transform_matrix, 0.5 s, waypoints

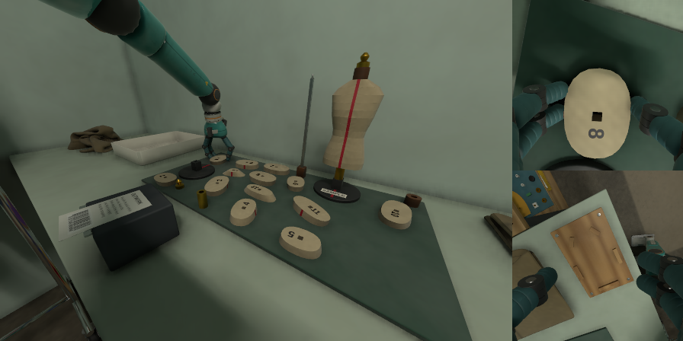R 363 -399 1091, 0 0 -100, -100 8 0, 72, tips 0 -46 146, 12 44 146, -12 44 146. L 459 678 826, 13 11 -99, 51 -86 -2, 55, tips 0 37 145, 12 -34 147, -12 -36 147. Base. Head 52 24. Camera 165 72 1054, 57 72 -40, 78 -62 0
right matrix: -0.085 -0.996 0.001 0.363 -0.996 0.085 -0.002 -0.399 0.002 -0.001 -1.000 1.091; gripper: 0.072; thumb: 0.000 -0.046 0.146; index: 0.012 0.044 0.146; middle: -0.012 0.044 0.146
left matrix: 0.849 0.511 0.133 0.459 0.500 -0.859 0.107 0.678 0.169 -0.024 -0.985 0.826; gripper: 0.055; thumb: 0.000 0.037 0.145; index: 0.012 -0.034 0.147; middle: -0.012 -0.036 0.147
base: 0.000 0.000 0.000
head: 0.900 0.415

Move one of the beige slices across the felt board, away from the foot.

right matrix: -0.084 -0.996 0.001 0.364 -0.996 0.084 -0.002 -0.398 0.002 -0.001 -1.000 1.091; gripper: 0.073
left matrix: 0.851 0.508 0.132 0.458 0.498 -0.861 0.105 0.653 0.167 -0.023 -0.986 0.856; gripper: 0.037; thumb: 0.000 0.019 0.141; index: 0.012 -0.022 0.145; middle: -0.012 -0.021 0.144
